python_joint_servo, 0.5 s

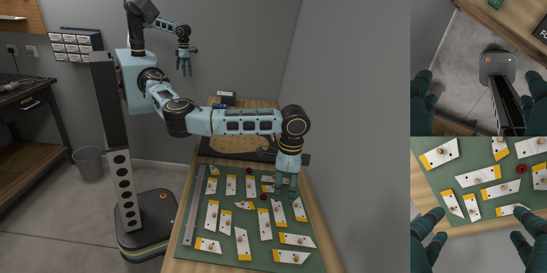R joints 81 95 -71 62 -95 91 102, 336 -719 209, 10 -9 -99, 70 71 0, 85, tips 19 -50 131, 19 51 131, -19 51 131, -19 -52 131. L joints -10 128 32 128 -50 80 -41, 342 227 293, 0 0 -100, 0 -100 0, 112, tips 19 66 131, 19 -66 131, -19 -66 131, -19 66 131. Torso joints 746. Base. Camera -98 -1049 678, 36 76 -54, 91 -40 5
right.servo_j([1.417, 1.654, -1.246, 1.085, -1.667, 1.595, 1.776])
right.gripper.move(0.085)
right.move_thumb(0.019, -0.050, 0.131)
right.move_index(0.019, 0.051, 0.131)
right.move_middle(-0.019, 0.051, 0.131)
right.move_ring(-0.019, -0.052, 0.131)
left.servo_j([-0.176, 2.235, 0.554, 2.239, -0.867, 1.396, -0.715])
left.gripper.move(0.112)
left.move_thumb(0.019, 0.066, 0.131)
left.move_index(0.019, -0.066, 0.131)
left.move_middle(-0.019, -0.066, 0.131)
left.move_ring(-0.019, 0.066, 0.131)
torso.move(0.746)
base.move(0.000, 0.000, 0.000)

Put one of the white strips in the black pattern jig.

right.servo_j([1.350, 1.667, -1.326, 1.095, -1.590, 1.470, 1.781])
right.gripper.move(0.045)
right.move_thumb(0.019, -0.027, 0.131)
right.move_index(0.019, 0.030, 0.131)
right.move_middle(-0.019, 0.030, 0.131)
right.move_ring(-0.019, -0.030, 0.131)
